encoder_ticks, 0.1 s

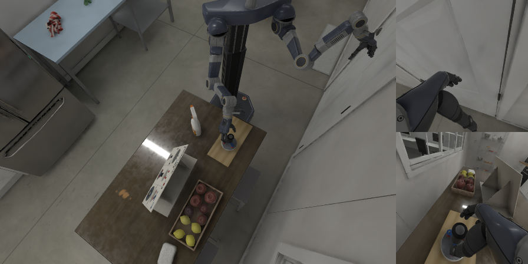R joints 21 35 -24 85 -3 -77 62, 634 -261 153, 32 28 -91, 64 -76 -1, 76, tips 15 1 124, 23 90 125, 6 93 125, -10 40 66, -21 39 60. L joints 9 85 38 87 -62 -103 10, 453 536 442, 28 -3 -96, -12 -99 0, 96, tips 15 12 123, 21 -106 124, 4 -106 125, -13 -107 122, -28 -104 102. Torso joints 736. Base. Camera 1100 -509 1425, -40 4 -92, 22 97 -6
2283,2442,1778,3015,2008,1174,2754,76,15,1,124,23,90,125,6,93,125,-10,40,66,-21,39,60,2151,3019,2484,3035,1343,875,2163,96,15,12,123,21,-106,124,4,-106,125,-13,-107,122,-28,-104,102,736,0,0,2048

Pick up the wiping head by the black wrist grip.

2285,2411,1776,2997,1995,1227,2760,60,15,9,124,23,85,125,6,85,125,-10,40,65,-21,39,60,2151,3019,2484,3035,1343,876,2163,96,15,12,123,21,-106,124,4,-106,125,-13,-107,122,-28,-104,102,736,0,0,2048
